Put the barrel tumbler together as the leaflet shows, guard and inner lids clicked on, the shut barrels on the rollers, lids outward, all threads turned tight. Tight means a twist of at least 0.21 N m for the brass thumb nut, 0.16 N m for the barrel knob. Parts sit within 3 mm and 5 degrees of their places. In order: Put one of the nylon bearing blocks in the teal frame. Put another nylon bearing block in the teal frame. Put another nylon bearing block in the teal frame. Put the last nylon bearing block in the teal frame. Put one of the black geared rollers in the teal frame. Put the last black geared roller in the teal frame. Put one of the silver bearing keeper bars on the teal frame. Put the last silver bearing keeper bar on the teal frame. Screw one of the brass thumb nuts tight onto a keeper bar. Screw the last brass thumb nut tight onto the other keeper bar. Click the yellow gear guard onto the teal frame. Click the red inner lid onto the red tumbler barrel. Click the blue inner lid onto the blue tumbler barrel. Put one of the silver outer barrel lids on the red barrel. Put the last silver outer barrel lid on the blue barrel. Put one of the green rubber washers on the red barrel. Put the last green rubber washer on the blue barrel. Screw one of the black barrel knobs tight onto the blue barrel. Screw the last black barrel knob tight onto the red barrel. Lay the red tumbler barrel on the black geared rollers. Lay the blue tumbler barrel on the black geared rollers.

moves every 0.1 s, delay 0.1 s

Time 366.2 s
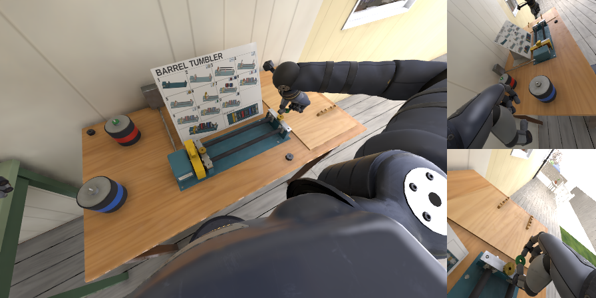C559 R564610363499600501588500548009t518530606i518563608m507545563r490542556l478541551e614547316 L375587269500600500443500418021t517478606i517427607m506457574r490460566l478461559e378541174

R448494489500476501500 L500500501
R449495488500476501500
R449494488500476501500e474490521
R448495487500476501500e472488521
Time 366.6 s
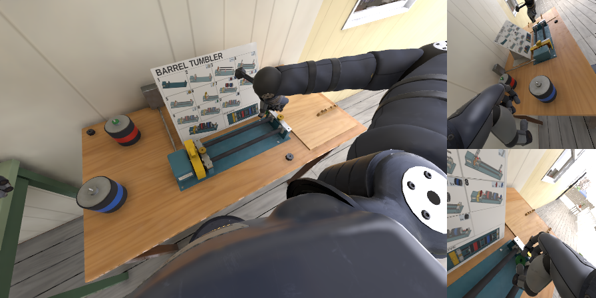C559 R541608358498600501564500577009t518530606i518563608m507545563r490542556l478541551e605544325 L375587269500600500443500418021t517478606i517427607m506457574r490460566l478461559e377542175

R448495486500476501500e470491520
R449496485500475501500e468493518
R449496485500475501500e468493517
R449497485500475501500e466493515
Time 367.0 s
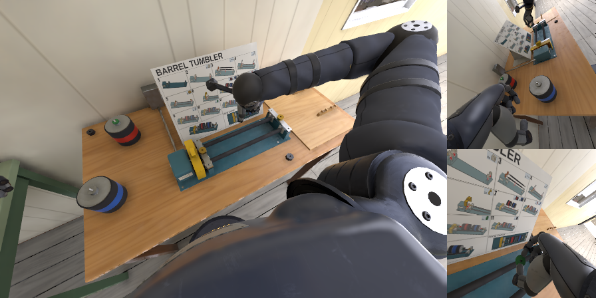C559 R518606352497600500532500595009t518530606i518563608m507545563r490542556l478541551e592540334 L375587269500600500443500418021t517478606i517427607m506457574r490460566l478461559e378542175

R449497485500476501500
R450497484500476501500
R453498484499477501500
R472499490499486501500
